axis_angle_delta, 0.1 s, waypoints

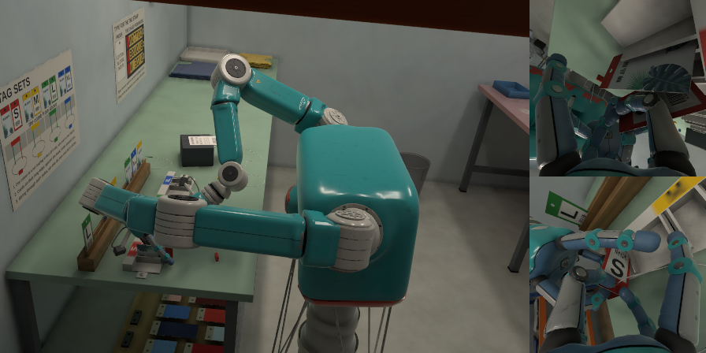R 451 19 68, 68 37 -63, -68 -1 -74, 11, tips 0 -13 111, 83 0 118, 0 12 111, -83 0 118. L 447 33 68, -70 -32 -64, 68 -1 -73, 0, tips 0 6 111, 84 0 117, 0 -6 110, -85 0 117. Base. Camera 224 1045 788, 0 -89 -46, -100 -4 8

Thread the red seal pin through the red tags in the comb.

right position: 0.0 0.0 0.0; rotation: 0.06 0.99 -0.16 0.6; gripper: 1.3; thumb: 0.0 -0.1 0.0; index: 1.2 0.0 -0.8; middle: 0.0 0.1 0.0; ring: -1.2 0.0 -0.8
left position: 0.0 0.0 0.0; rotation: 0.12 -0.99 0.12 0.4; thumb: 0.0 -0.1 -0.1; index: 0.0 0.0 0.0; middle: 0.0 0.3 -0.2; ring: 0.0 0.0 0.0
base: 0.0 0.0 0.0
